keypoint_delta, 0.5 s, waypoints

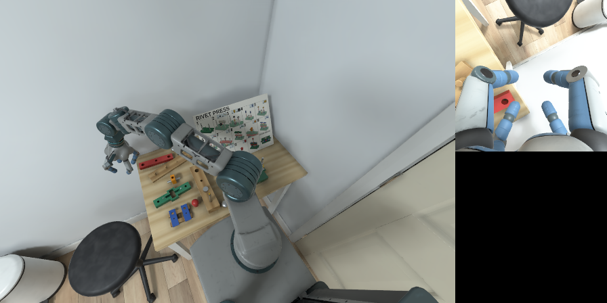R -506 704 463, -24 97 -8, -72 -12 69, 64, tips 0 -42 158, 42 0 157, 0 41 157, -43 0 158. Base. Head -28 52. Camera 794, 0 79 62, 100 0 0

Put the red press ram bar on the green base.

R568516562573500539532517496t500500500i500500500m500500500r501500500 B500500500 E501500
